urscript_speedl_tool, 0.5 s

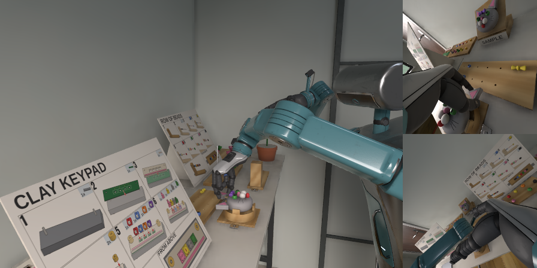R 256 96 1011, -55 12 -83, -75 39 54, 96, tips 15 -12 123, 21 106 124, 4 106 125. L 70 356 902, 0 100 0, 81 0 58, 13, tips 15 -27 124, 15 -65 126, 7 -45 64. Camera 408, 0 18 98, 100 0 0

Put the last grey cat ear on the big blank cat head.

speedl(in_tool([0.000, 0.000, 0.000, 0.00, 0.00, 0.00]), a=5) # right
rq_move(0) # right
set_thumb([0.000, 0.000, 0.000]) # right
set_index([0.000, 0.000, 0.000]) # right
set_middle([0.000, 0.000, 0.000]) # right
speedl(in_tool([-0.004, 0.004, 0.002, 0.01, 0.04, -0.13]), a=5) # left
rq_move(255) # left
set_thumb([0.000, 0.000, 0.000]) # left
set_index([0.000, 0.000, 0.000]) # left
set_middle([0.000, 0.000, 0.000]) # left
